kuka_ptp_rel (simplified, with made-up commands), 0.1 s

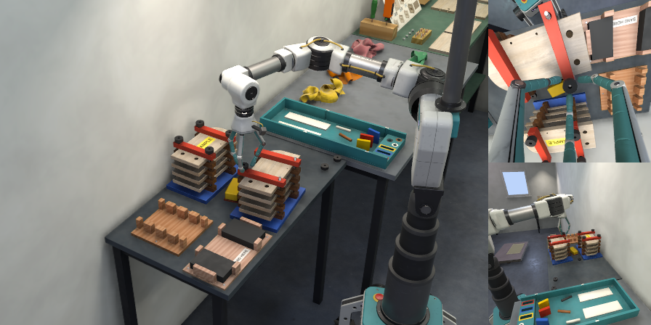R joints 100 16 -97 67 -81 89 -158, 609 18 195, 0 0 -100, 87 48 0, 40, tips 0 -27 200, 23 13 199, -23 14 200. Torso joints 355. Base. Camera 227 1748 1437, 18 -80 -57, -98 -22 0

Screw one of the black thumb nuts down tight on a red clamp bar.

PTP_REL {A1 -0.03, A2 0.04, A3 0.03, A4 0.05, A5 -0.02, A6 0.02, A7 -0.31}
GRIP(40.1)
